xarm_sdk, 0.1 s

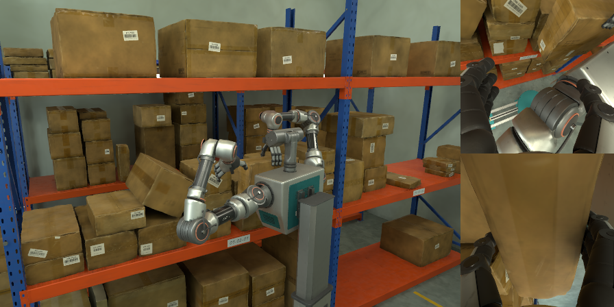R 261 -92 1537, 8 4 -100, -97 25 -6, 117, tips 0 -67 146, 23 69 147, 0 68 147, -23 67 147. L 150 313 1569, 51 -61 -61, -60 -76 25, 116, tips 0 68 145, 23 -66 147, 0 -66 147, -23 -66 147. Base. Camera -939 1361 1997, 71 -67 -22, -69 -72 0
right.set_servo_cartesian([261.1, -91.8, 1537.0, -176.4, 3.5, -104.2])
right.set_gripper_position(791)
right.move_thumb(0.0, -67.4, 145.9)
right.move_index(23.0, 69.2, 147.4)
right.move_middle(0.0, 67.7, 147.3)
right.move_ring(-23.0, 67.2, 146.9)
left.set_servo_cartesian([150.0, 312.7, 1569.4, 157.4, -48.8, -20.9])
left.set_gripper_position(784)
left.move_thumb(0.0, 67.9, 145.0)
left.move_index(23.0, -66.0, 146.8)
left.move_middle(0.0, -66.1, 147.0)
left.move_ring(-23.0, -66.0, 147.0)
base.move(0.0, 0.0, 0.0)

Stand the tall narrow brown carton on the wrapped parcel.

right.set_servo_cartesian([259.6, -89.9, 1541.8, -176.4, 3.4, -104.2])
right.set_gripper_position(690)
right.move_thumb(0.0, -38.5, 149.6)
right.move_index(23.0, 62.9, 149.5)
right.move_middle(0.0, 50.8, 150.9)
right.move_ring(-23.0, 41.2, 150.7)
left.set_servo_cartesian([148.6, 314.5, 1569.2, 157.4, -48.9, -20.8])
left.set_gripper_position(786)
left.move_thumb(0.0, 67.7, 145.1)
left.move_index(23.0, -66.3, 146.7)
left.move_middle(0.0, -66.5, 147.0)
left.move_ring(-23.0, -66.0, 147.4)
base.move(-7.1, -27.8, -5.9)
